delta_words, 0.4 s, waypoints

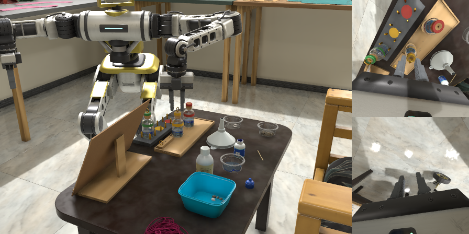R -613 414 1292, -1 100 0, -45 0 90, 30. L 0 466 1176, 0 100 0, 100 0 -5, 23. Base. Camera 586, 0 39 92, 100 1 0

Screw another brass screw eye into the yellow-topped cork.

R right 1 tipaway 0 L away 1 ccw 55 B500500500
